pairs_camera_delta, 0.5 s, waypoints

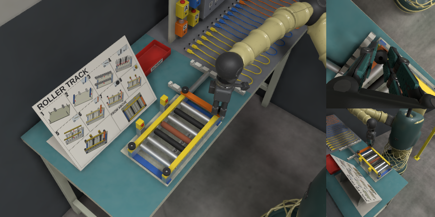R 207 -1 1293, 0 58 81, -24 79 -56, 24. Base. Camera 1151, 0 -58 -82

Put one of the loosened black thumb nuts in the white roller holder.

position x=+0 y=-1 z=-1 rotation rx=+0.4 ry=-23.0 rz=-31.9 grip=-10 | base forward=+0 left=+0 turn_left=+0.0
